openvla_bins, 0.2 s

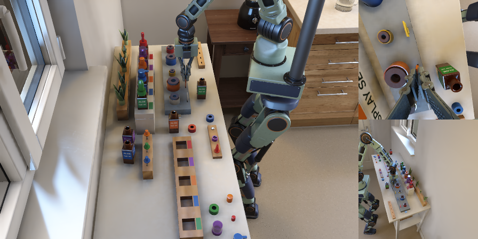R 28 -192 1606, 0 72 69, 100 -4 5, 2. Base. Camera 1067, 0 -72 -69

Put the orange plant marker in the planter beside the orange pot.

128 131 131 128 128 128 0 128 128 128
